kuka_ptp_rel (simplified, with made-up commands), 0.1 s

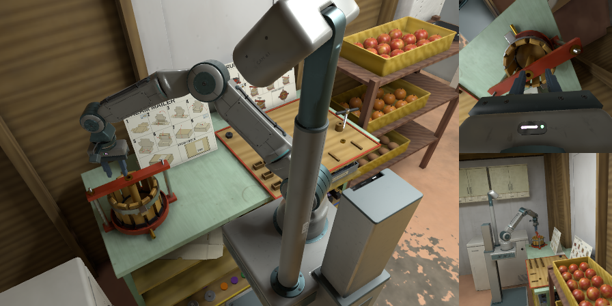R joints -27 44 32 76 -23 66 86, 480 436 249, 0 0 -100, 42 91 0, 40. Torso joints 562. Base. Camera -379 449 1005, 66 -33 -67, -49 -87 -5

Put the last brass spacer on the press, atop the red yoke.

PTP_REL {A1 2.99, A2 -2.55, A3 0.22, A4 4.83, A5 0.56, A6 -1.94, A7 -2.54}
GRIP(40.3)
